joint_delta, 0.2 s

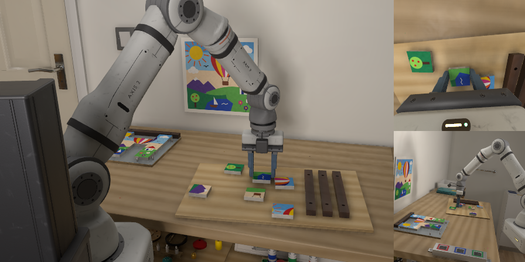R joints 45 37 101 0 43 -38, 445 -390 26, 0 0 -100, -12 -99 0, 48. Torso joints 428. Base. Camera -669 -313 561, 94 9 -34, 8 -100 -4

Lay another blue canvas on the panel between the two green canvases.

R500489498500514500495
